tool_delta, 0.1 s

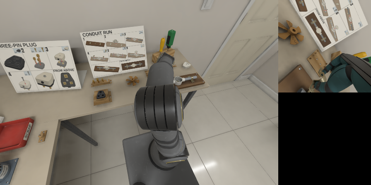R 118 482 502, 22 98 4, -25 1 97, 11, tips 13 22 104, 13 54 105, 5 37 53. Base. Head -16 53. Camera 577, 0 80 60, 100 0 0

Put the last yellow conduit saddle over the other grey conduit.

R501501500500500500489t501511497i502490497m500500500 B498496500 E499500
